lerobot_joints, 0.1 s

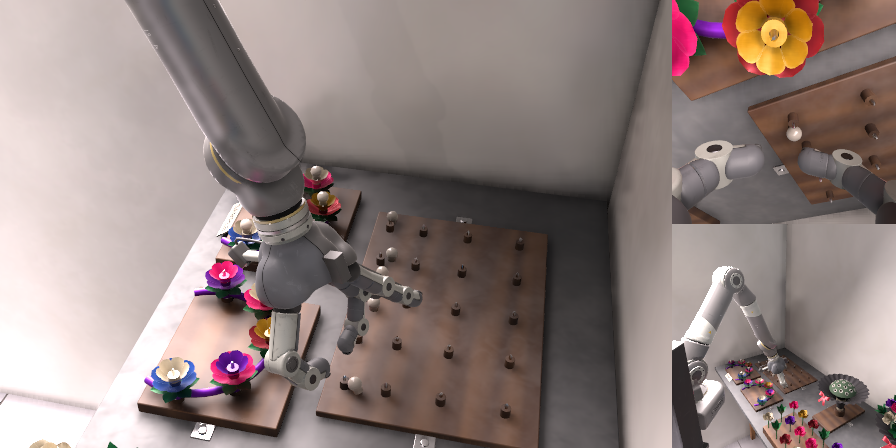R joints 24 32 -6 125 -55 12 -1, 476 -297 864, 15 -31 -94, 94 34 4, 26, tips 0 -28 158, 30 122 160, 0 21 160, -30 121 160. Torso joints 775. Base. Camera 125 -850 1565, 43 67 -61, 84 -54 0
{"j1.pos": 23.8, "j2.pos": 31.9, "j3.pos": -6.3, "j4.pos": 125.0, "j5.pos": -55.2, "j6.pos": 12.0, "j7.pos": -1.0, "grip.pos": 17, "thumb_x.pos": 0.0, "thumb_y.pos": -28.0, "thumb_z.pos": 157.5, "index_x.pos": 30.3, "index_y.pos": 121.9, "index_z.pos": 159.6, "middle_x.pos": 0.0, "middle_y.pos": 21.4, "middle_z.pos": 160.0, "ring_x.pos": -30.3, "ring_y.pos": 120.9, "ring_z.pos": 160.4, "t1.pos": 774.9, "forward.pos": 0.0, "left.pos": 0.0, "turn_left.pos": 0.0}

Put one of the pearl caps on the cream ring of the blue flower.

{"j1.pos": 15.6, "j2.pos": 33.8, "j3.pos": -14.6, "j4.pos": 124.9, "j5.pos": -58.0, "j6.pos": 7.5, "j7.pos": 5.8, "grip.pos": 13, "thumb_x.pos": 0.0, "thumb_y.pos": -25.0, "thumb_z.pos": 156.6, "index_x.pos": 30.3, "index_y.pos": 120.9, "index_z.pos": 159.6, "middle_x.pos": 0.0, "middle_y.pos": 16.4, "middle_z.pos": 158.0, "ring_x.pos": -30.3, "ring_y.pos": 120.9, "ring_z.pos": 159.4, "t1.pos": 774.9, "forward.pos": 0.0, "left.pos": 0.0, "turn_left.pos": 0.0}
